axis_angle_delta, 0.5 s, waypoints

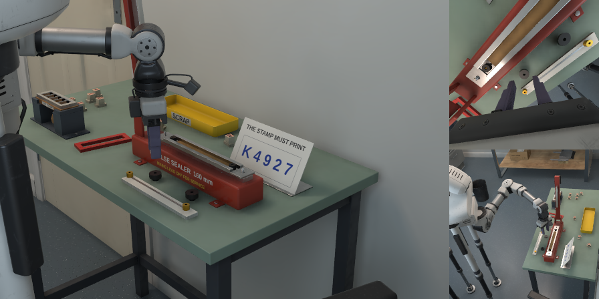R 672 -41 73, 1 -1 -100, -81 -59 0, 36. Base. Camera -392 -667 609, 84 37 -40, 40 -92 -1

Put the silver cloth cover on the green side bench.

position: 0.7 -6.2 4.6; rotation: 0.00 0.00 -1.00 28.4; gripper: 4.8
base: 0.0 0.0 0.0
